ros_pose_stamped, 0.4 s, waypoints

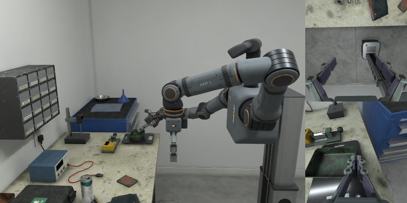R 643 -621 54, 79 -5 -61, -16 -98 -12, 2. L 402 336 339, 0 0 -100, 0 -100 0, 106. Camera 407 1204 767, 7 -96 -26, -100 -7 -2
right_pose: {position: {x: 0.6427, y: -0.6214, z: 0.0543}, orientation: {x: -0.892, y: 0.096, z: -0.441, w: 0.017}}
right_gripper: {position: 0.0021}
left_pose: {position: {x: 0.4022, y: 0.3361, z: 0.3389}, orientation: {x: -1.000, y: 0.000, z: 0.001, w: 0.001}}
left_gripper: {position: 0.1060}

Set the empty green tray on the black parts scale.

right_pose: {position: {x: 0.6424, y: -0.6212, z: 0.0463}, orientation: {x: -0.892, y: 0.096, z: -0.440, w: 0.018}}
right_gripper: {position: 0.0002}
left_pose: {position: {x: 0.4017, y: 0.3363, z: 0.3390}, orientation: {x: -1.000, y: 0.000, z: 0.000, w: 0.000}}
